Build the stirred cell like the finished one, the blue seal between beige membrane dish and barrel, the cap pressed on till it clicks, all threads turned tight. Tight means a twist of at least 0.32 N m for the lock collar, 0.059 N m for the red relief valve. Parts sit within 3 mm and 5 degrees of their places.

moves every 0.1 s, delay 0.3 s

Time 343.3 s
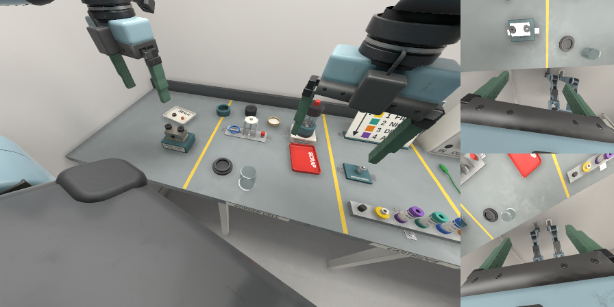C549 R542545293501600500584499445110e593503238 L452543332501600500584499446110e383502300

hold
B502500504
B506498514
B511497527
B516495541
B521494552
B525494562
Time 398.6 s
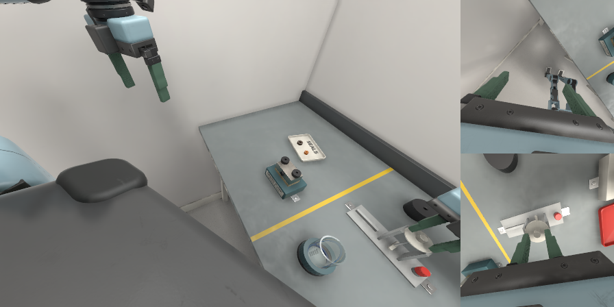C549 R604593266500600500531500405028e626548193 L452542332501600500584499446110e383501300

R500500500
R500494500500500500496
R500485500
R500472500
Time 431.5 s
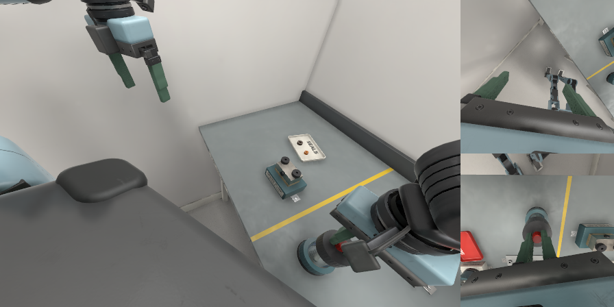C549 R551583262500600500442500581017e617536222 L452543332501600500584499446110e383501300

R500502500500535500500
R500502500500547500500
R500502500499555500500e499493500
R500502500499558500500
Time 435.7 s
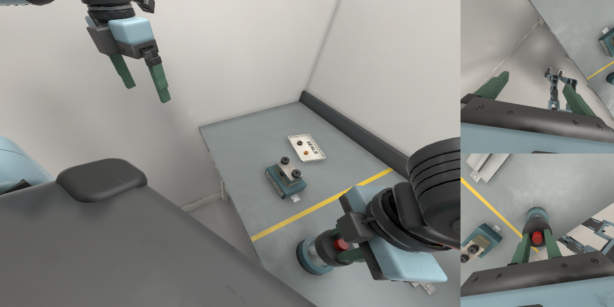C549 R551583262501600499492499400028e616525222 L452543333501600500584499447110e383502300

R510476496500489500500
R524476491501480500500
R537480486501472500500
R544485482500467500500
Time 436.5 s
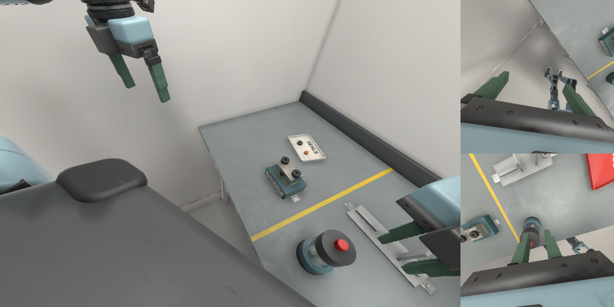C549 R568568255501600500539500408028e623524199 L452543332501600500584499447110e382502300

R512497495499494499500
R506499498499498500500
hold
hold
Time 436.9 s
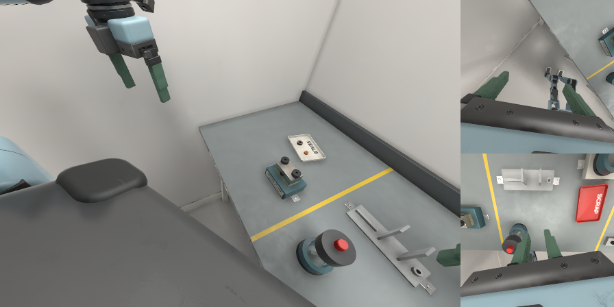C549 R580566250501600500561500421028e625527190 L452543332501600500584499447110e383502300

hold
hold
hold
hold
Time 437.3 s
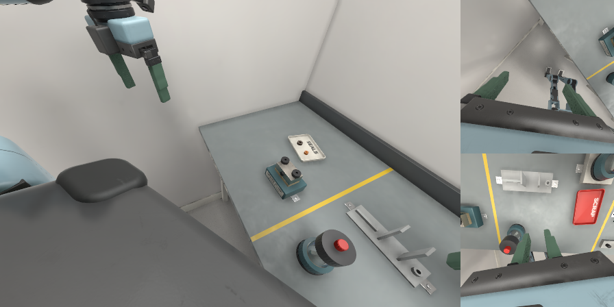C549 R581566250501600500562499422028e625527189 L452543332501600500584499447110e383501300

hold
hold
hold
hold
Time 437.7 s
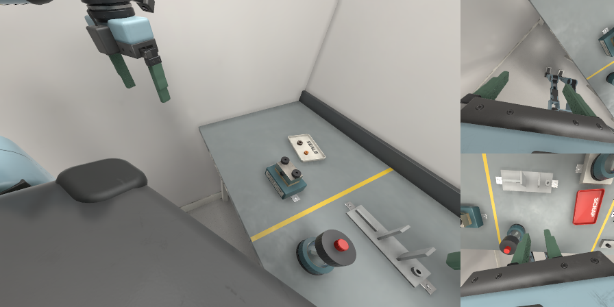C549 R581566250501600500562499422028e625527189 L452543332501600500584499446110e383501300

hold
hold
hold
hold
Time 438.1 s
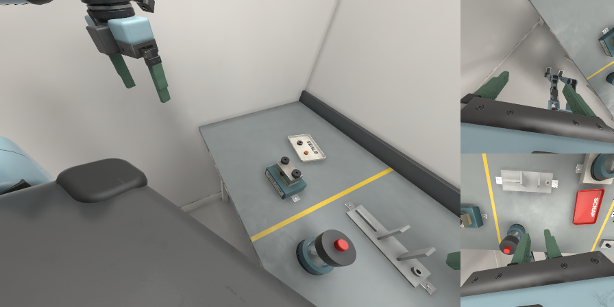C549 R581566250501600500562499422028e625527189 L452543332501600500584499446110e383501300

done
